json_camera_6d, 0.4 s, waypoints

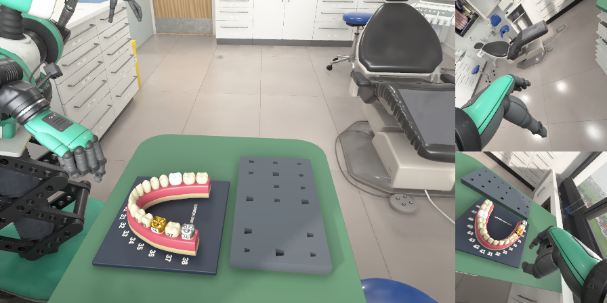R -273 43 648, 1 84 54, 96 14 -23, 20, tips 15 22 124, 15 71 125, 6 43 74, -10 40 66, -21 39 59. L -429 -554 1406, 1 84 55, -98 13 -18, 96, tips 15 12 123, 21 -106 124, 4 -106 125, -13 -107 122, -28 -104 102. Base. Camera 584, -1 -84 -55
{"right": {"position": [-0.273, 0.043, 0.648], "rotation": [0.265, -0.525, 0.809, 0.964, 0.137, -0.226], "gripper": 0.020, "thumb": [0.015, 0.022, 0.124], "index": [0.015, 0.071, 0.125], "middle": [0.006, 0.043, 0.074], "ring": [-0.010, 0.040, 0.066], "little": [-0.021, 0.039, 0.059]}, "left": {"position": [-0.429, -0.554, 1.406], "rotation": [0.216, 0.533, -0.818, -0.976, 0.125, -0.176], "gripper": 0.096, "thumb": [0.015, 0.012, 0.123], "index": [0.021, -0.106, 0.124], "middle": [0.004, -0.106, 0.125], "ring": [-0.013, -0.107, 0.122], "little": [-0.028, -0.104, 0.102]}, "base": [0.000, 0.000, 0.000]}

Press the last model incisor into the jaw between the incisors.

{"done": true}
